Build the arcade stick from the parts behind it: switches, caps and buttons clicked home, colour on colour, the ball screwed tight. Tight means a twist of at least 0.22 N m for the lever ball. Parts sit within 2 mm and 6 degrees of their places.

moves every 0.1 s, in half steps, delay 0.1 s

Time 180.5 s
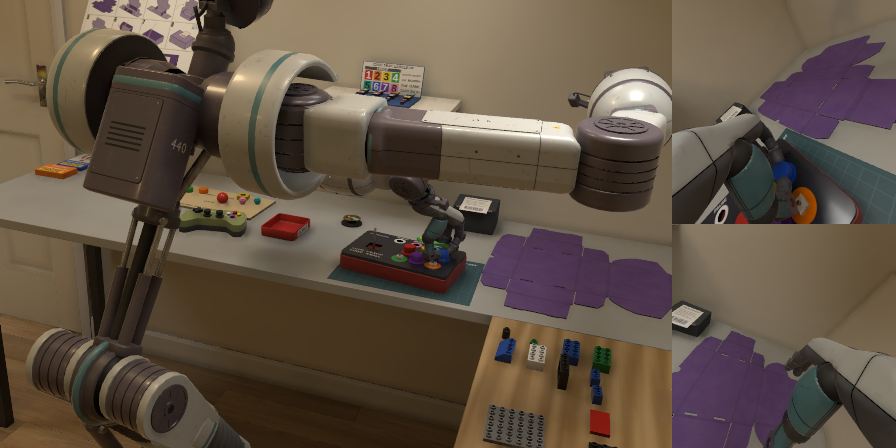C522 R659609616500600500561500579119t521486652i530630654m506630655e603563488 L572669638500600500426500432012t524465633i526421635m509445579e450611673

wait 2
Lt501495498i501505498
Lt500499500i500501500
Lt500501500i500499500
hold
Lt500501500i500499500
Lt500501500i500499500
Lt499505500i499495500m500500501
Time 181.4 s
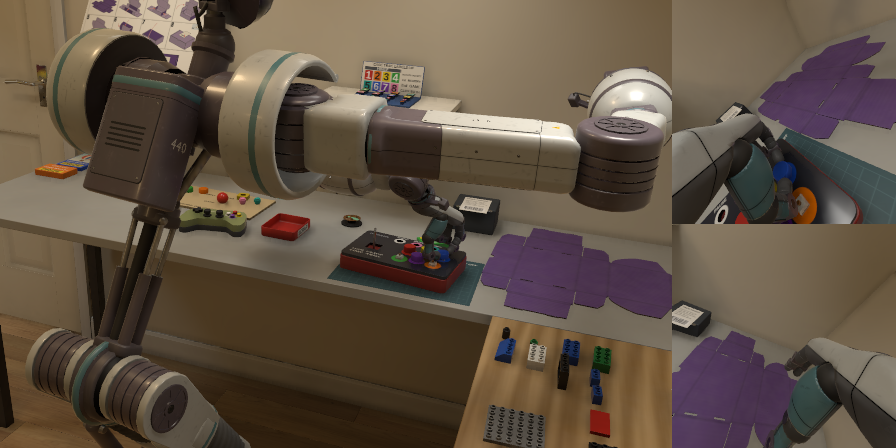C522 R659609616500600500561500579119t521486652i530630654m506630655e603563488 L572669638500600500426500432014t525467634i526420635m509445579e450612673

Lt499506500i499494500m500501506
Li499496500m500502509
Lt500500499m500501509
Lm500500507
Lt500498500
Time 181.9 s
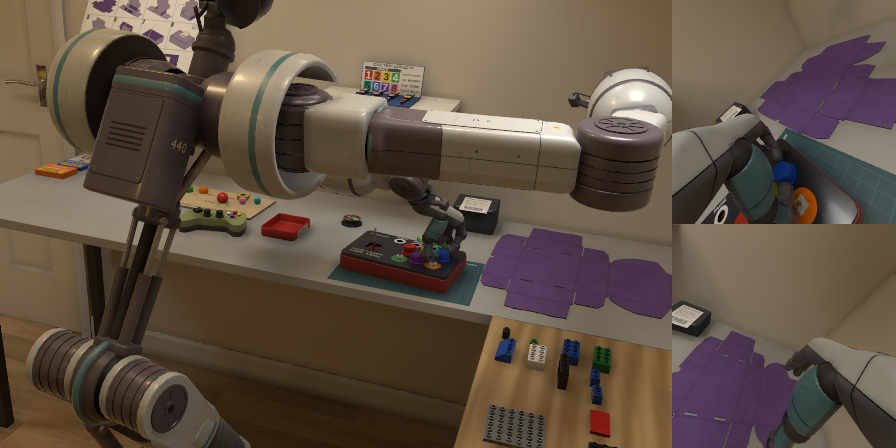C522 R659609616500600500561500579119t521486652i530630654m506630655e603563488 L572669638500600500426500432022t524473633i525414635m509447588e450612673

L499492498m500499503
L499480498e502486506
L491472492t500499500e499482509
L480476483
L473486475
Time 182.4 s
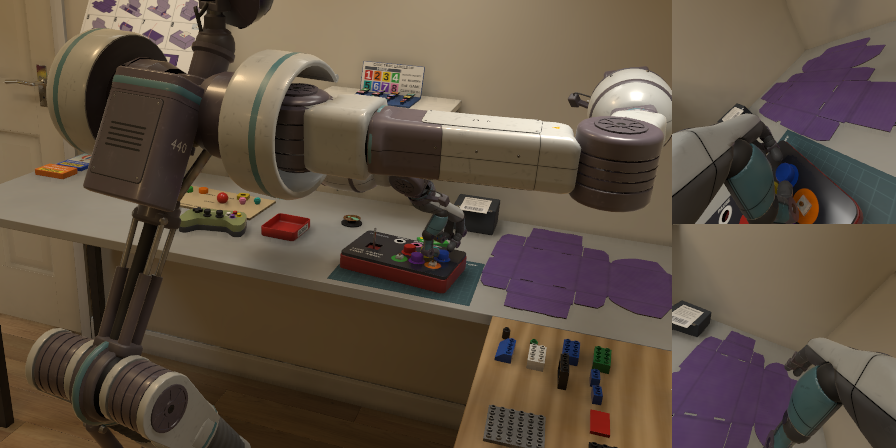C522 R659609616500600500561500579119t521486652i530630654m506630655e603563488 L572666637500600500426500432020t524470633i525414635m509445593e450610673

L476494478
L486498488
L494500495
hold
hold
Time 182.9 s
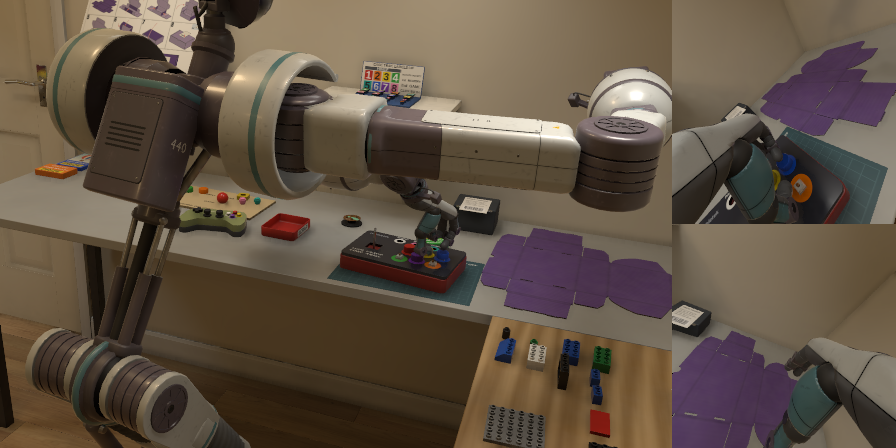C522 R659609616500600500561500579119t521486652i530630654m506630655e603563488 L567664633500600500426500432020t524470633i525414635m509445593e448610674

L500508500
L500516500
L500526500
L500532500e497510497
L497536499
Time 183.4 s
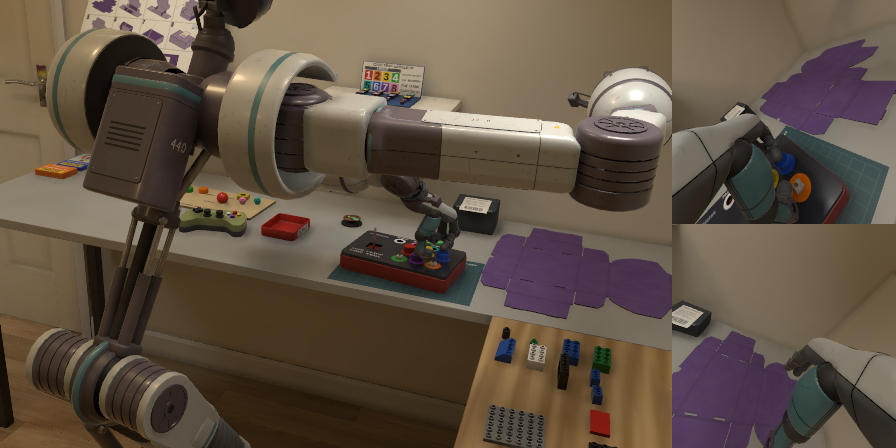C522 R659609616500600500561500579119t521486652i530630654m506630655e603563488 L567666633501600500426501432019t524470633i526415633m509445593e448611674

L497536499i499498503
L497534497i499497505
Li499496506
Li498495507
Li498495508
Li498494508
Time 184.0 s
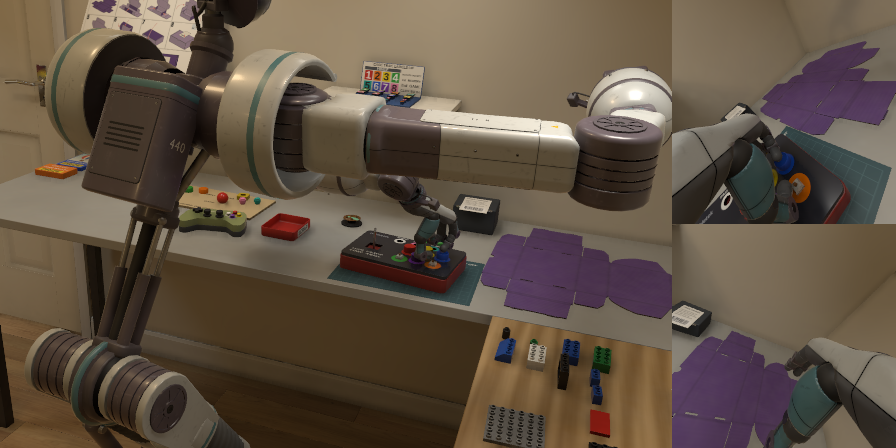C522 R658609615500600500561500579119t521486652i530630654m506630655e603563488 L568667634503600501427503432019t524470633i526416631m509445593e447612674

L497526497t500501500i498492509
L497516497i498491509
L496492499i498490509
L491464505t500501500i498490507e502474512
L474444523e482462524
